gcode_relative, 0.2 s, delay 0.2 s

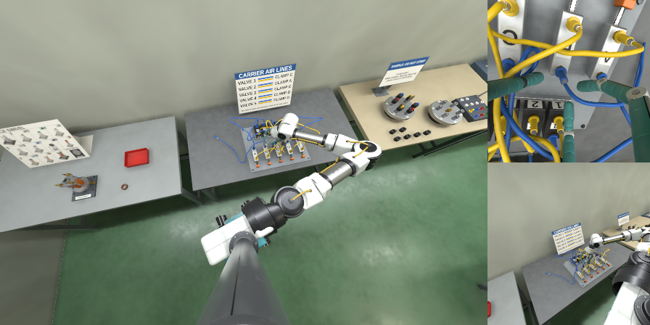R 436 -423 119, 24 22 -95, 49 82 31, 43, tips 0 -45 200, 17 10 199, -17 10 200. Base. Head -28 69. Camera 24 -37 1139, 32 -16 -93, -46 -89 0

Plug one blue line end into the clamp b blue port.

G91 G1 X0.3 Y-0.7 Z36.8 A0.0 B0.0 C0.0 S45.0
